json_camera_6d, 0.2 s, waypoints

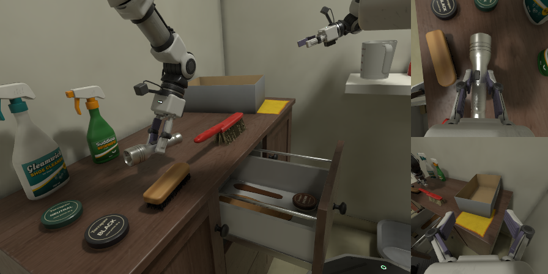R 405 -387 1067, -92 35 15, 2 -35 94, 96. L -128 23 653, -28 96 -3, -73 -19 65, 29. Camera 1153, -10 -92 -38
{"right": {"position": [0.405, -0.387, 1.067], "rotation": [-0.383, -0.866, -0.320, 0.018, -0.354, 0.935], "gripper": 0.096}, "left": {"position": [-0.128, 0.023, 0.653], "rotation": [-0.621, -0.207, -0.756, -0.731, -0.194, 0.654], "gripper": 0.029}}

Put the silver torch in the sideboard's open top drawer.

{"right": {"position": [0.405, -0.387, 1.068], "rotation": [-0.382, -0.867, -0.321, 0.019, -0.354, 0.935], "gripper": 0.096}, "left": {"position": [-0.127, 0.022, 0.653], "rotation": [-0.621, -0.208, -0.756, -0.731, -0.195, 0.654], "gripper": 0.000}}
